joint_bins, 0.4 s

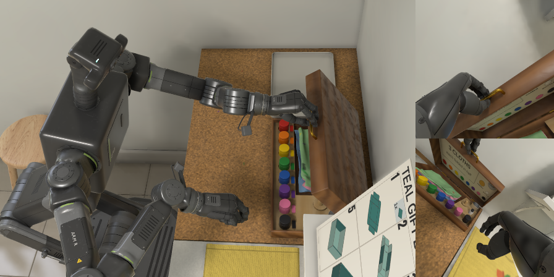R joints 101 64 -87 136 -137 67 -114, 491 -183 147, 30 4 -95, 92 24 30, 25, tips 15 27 125, 24 66 126, 6 67 125, -10 40 66, -22 39 60. L joints 71 13 -42 102 -9 -83 46, 675 86 265, 69 8 -72, -72 -8 -69, 0, tips 14 -41 124, 24 -52 125, 6 -51 124, -10 -43 56, -22 -42 51. Torso joints 175. Base. Camera 679 -945 1433, -19 61 -77, 98 19 -8

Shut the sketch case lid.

128 128 128 128 128 128 128 65 128 128 128 128 128 128 128 128 128 128 128 128 128 128 128 123 129 127 134 125 128 130 0 128 128 128 128 128 128 128 128 128 128 128 128 128 128 128 128 128 128 128
